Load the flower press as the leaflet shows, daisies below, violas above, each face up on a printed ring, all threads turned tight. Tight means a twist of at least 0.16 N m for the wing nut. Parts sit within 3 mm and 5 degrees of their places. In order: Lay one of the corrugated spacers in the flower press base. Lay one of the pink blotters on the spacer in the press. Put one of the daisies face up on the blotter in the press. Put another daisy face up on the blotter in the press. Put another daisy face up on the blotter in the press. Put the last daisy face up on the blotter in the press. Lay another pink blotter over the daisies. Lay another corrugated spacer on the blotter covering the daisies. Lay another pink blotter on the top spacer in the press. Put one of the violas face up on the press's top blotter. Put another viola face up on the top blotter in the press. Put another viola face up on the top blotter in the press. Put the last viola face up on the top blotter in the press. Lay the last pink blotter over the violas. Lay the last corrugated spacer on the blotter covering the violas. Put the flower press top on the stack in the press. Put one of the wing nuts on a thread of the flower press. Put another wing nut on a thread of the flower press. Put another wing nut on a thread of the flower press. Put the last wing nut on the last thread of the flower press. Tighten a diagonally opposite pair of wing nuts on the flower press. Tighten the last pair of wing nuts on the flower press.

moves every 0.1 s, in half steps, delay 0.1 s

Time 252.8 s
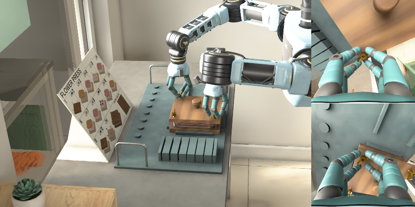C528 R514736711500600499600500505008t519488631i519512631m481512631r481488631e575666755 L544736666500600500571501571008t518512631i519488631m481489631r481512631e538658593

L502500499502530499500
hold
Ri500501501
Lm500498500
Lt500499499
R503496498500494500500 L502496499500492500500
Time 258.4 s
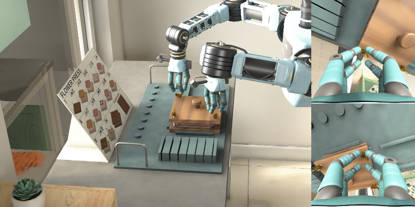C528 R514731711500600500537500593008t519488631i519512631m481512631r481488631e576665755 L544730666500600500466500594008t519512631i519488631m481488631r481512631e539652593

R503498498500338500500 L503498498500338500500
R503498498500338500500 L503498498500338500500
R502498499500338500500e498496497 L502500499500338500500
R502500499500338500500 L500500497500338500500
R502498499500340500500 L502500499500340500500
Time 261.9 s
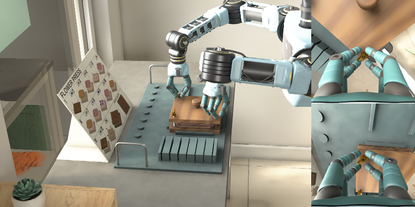C528 R513735711500600500600500497008t519488631i519512631m481512631r481488631e575668755 L544735666500600500577500564008t518512631i519488631m481487631r481512631e538657594

R503470498500348500500i500500501 L502470499500348500500m500501500
R503480498500342500500 L503480498500342500500t501500501
R500488497500340500500 L502490499500340500500
R502494499500340500500 L502496499500340500500
R502498499500338500500 L502498499500338500500
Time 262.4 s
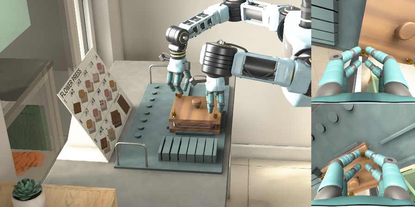C528 R514731711500600500556500583008t519488631i519512631m481512631r481488631e575666755 L544731666500600500486500599008t519512631i519488631m481487631r481512631e539652594

R502498499500338500500e499498498 L502498499500338500500e506478508
R502500499500338500500 L503498498500338500500
R503498498501338502500 L503498498500340500500
R503498498500338500500 L502498496500340500500
R503498498500338500500 L502498499500338500500
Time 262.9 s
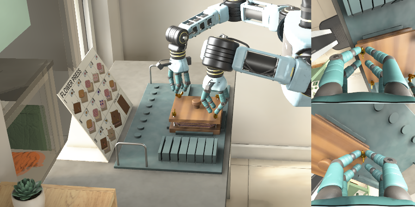C528 R514731711500600500452500588008t519488631i519512631m481512631r481488631e575666755 L544731666500600500406500534008t519512631i519488631m481488631r481512631e540648595

R502498499500340500500e500500500 L500500497500338500500
R500500497500340500500 L502500499500338500500e512472516
R500502497500348500500 L502502499500346500500
R502520499500386500500 L502518499500386500500
R502536499500440500500 L500536497500440500500
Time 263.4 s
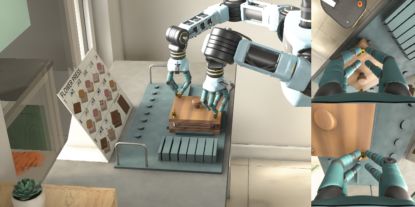C528 R514731711500600500400500501008t519488631i519512631m481512631r481488631e575666755 L544731667500600500425500434008t519512631i519488631m481488631r481512631e542642597

R502534499500508500500 L500536497502510499500
R500522497500564500500 L500524497500566500500
R502508496500612500500e495500496 L503508498502612499500
R503502498500640500500 L503500498501640502500
R503498498500658500500 L503500498500656500500
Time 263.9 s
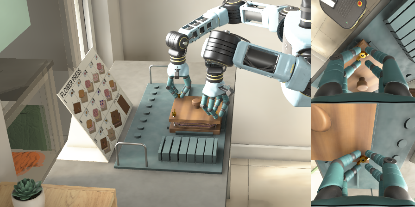C528 R513736711500600500402500521008t519488631i519512631m481512631r481488631e575668755 L544736666500600500413500451007t519512631i519488631m481488631r481512631e542645599

R503498498500664500500r500500501 L502500499501664502500t499501500
R502498499500666500500 L502500499500666500500e492522493
R502498499500666500500i500500499r500499501 L500500497501668502500
R503498498500668500500 L500500497500668500500m500501499
R503500498500668500500 L500500497501668502500
